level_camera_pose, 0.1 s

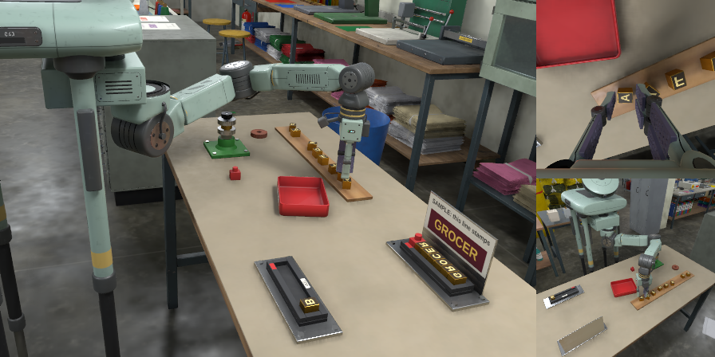R 235 549 1254, 0 100 0, 10 0 99, 32. Base. Camera 612, 2 42 90, 100 -5 0
R559637563500600500510500599032 B500500500

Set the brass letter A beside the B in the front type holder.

R559637563500600500509500600032
